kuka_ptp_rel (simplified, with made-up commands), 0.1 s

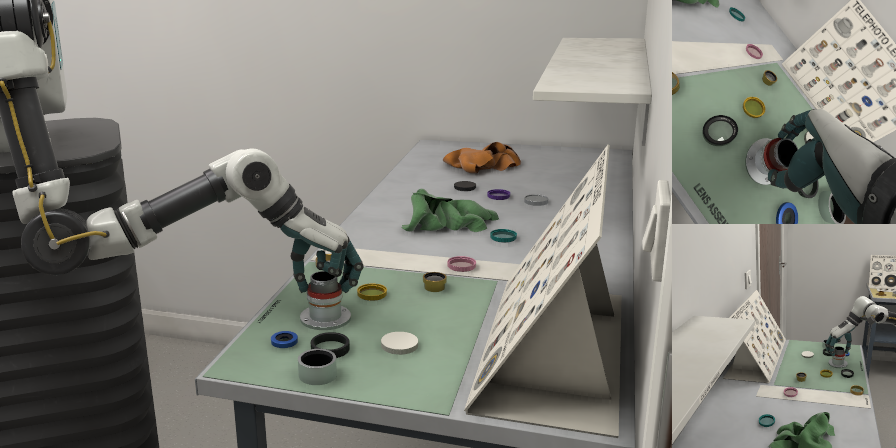R joints 1 16 110 6 -74 17, 447 -321 62, 0 0 -100, 98 -21 0, 51, tips 14 12 124, 24 77 126, 6 79 125, -10 42 58, -22 41 53. Torso joints 404. Base. Camera 159 -1483 604, 24 91 -34, 96 -27 -3

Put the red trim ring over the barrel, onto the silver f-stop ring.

GRIP(50.9)
SET_thumb({thumb_x 0.1, thumb_y -8.7, thumb_z 0.6})
SET_index({index_x 0.8, index_y 4.3, index_z 0.8})
SET_middle({middle_x 0.0, middle_y 3.4, middle_z 1.0})
